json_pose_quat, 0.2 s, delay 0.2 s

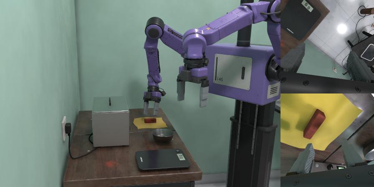R 244 -441 71, 34 21 -92, -22 96 14, 60. L 525 100 321, 0 0 -100, 0 100 0, 94. Base. Camera 1327 777 622, -62 -74 -26, -77 64 0
{"right": {"position": [0.244, -0.441, 0.071], "rotation": [0.182, -0.098, 0.974, 0.090], "gripper": 0.060}, "left": {"position": [0.525, 0.100, 0.321], "rotation": [0.001, 0.000, -1.000, -0.001], "gripper": 0.094}, "base": [0.000, 0.000, 0.000]}

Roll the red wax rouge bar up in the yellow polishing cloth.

{"right": {"position": [0.263, -0.410, 0.063], "rotation": [0.064, 0.159, 0.985, 0.020], "gripper": 0.042}, "left": {"rotation": [0.001, 0.000, -1.000, 0.000]}}
